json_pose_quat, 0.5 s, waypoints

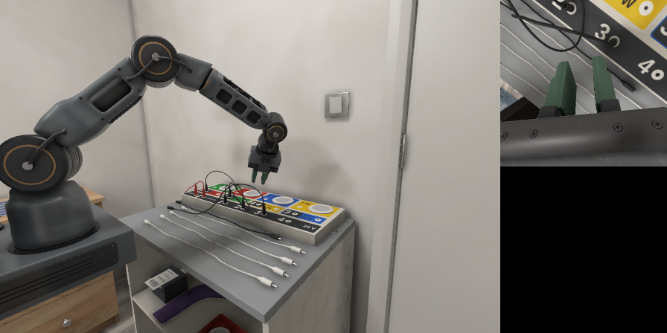R 570 -161 960, 16 45 -88, 68 -70 -24, 22. Base. Camera -15 -639 1140, 74 65 -18, 66 -75 -3
{"arm": {"position": [0.570, -0.161, 0.960], "rotation": [0.190, -0.908, -0.339, -0.158], "gripper": 0.022}, "base": [0.000, 0.000, 0.000]}

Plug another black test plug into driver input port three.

{"arm": {"position": [0.544, -0.050, 0.960], "rotation": [0.256, -0.962, -0.095, -0.018], "gripper": 0.026}}
